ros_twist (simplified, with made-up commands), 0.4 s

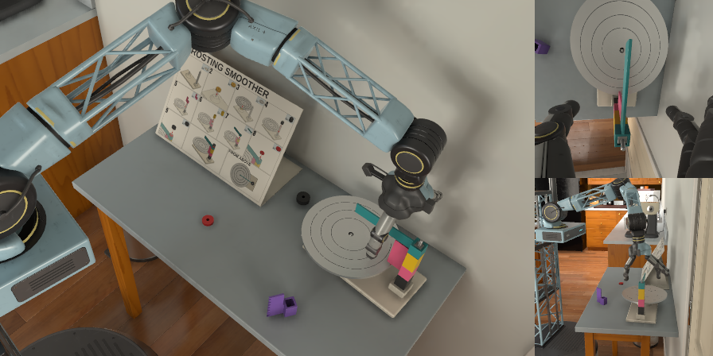R 757 -385 1017, 11 1 -99, 98 15 11, 142, tips 0 -84 176, 30 125 157, 0 81 179, -30 125 157. Base. Camera 16 -740 2026, 45 48 -76, 77 -64 6

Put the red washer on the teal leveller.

twist: {linear: {x: -0.072, y: 0.119, z: 0.076}, angular: {x: -0.04, y: 0.03, z: 0.35}}
gripper: {position: 0.115}
thumb: {thumb_x: 0.000, thumb_y: 0.022, thumb_z: 0.001}
index: {index_x: 0.000, index_y: 0.000, index_z: 0.000}
middle: {middle_x: 0.000, middle_y: -0.034, middle_z: 0.000}
ring: {ring_x: 0.000, ring_y: 0.000, ring_z: 0.000}
cmd_vel: {linear: {x: 0.000, y: 0.000}, angular: {z: 0.000}}
